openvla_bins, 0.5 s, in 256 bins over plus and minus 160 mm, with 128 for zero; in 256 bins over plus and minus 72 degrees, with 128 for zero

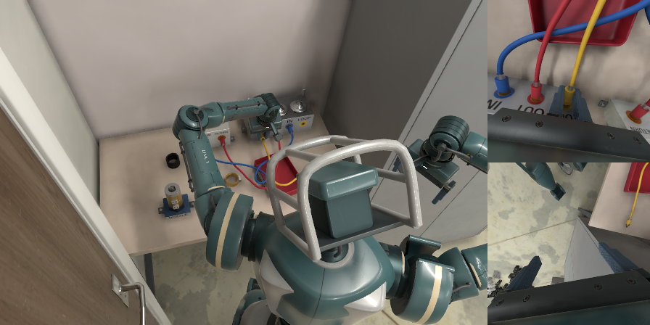R 439 53 946, 7 53 84, -64 -63 45, 110. L 69 -98 1383, -6 42 91, -97 18 -15, 16. Base. Camera 1107, 1 -59 -81

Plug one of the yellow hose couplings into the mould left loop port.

128 128 128 128 128 128 255 124 116 137 129 128 128 0 128 128 128
